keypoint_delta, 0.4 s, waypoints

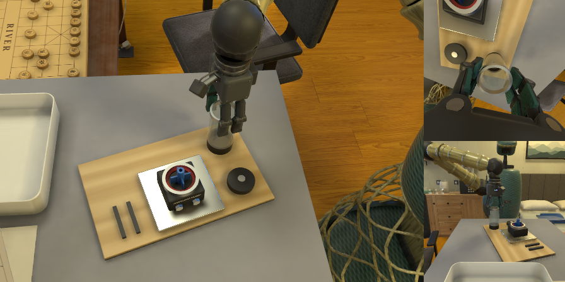R 70 698 562, -1 100 1, -34 -1 94, 56. Camera 813, 5 81 58, 100 -7 0

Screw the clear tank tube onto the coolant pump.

R487411490506497498500503483
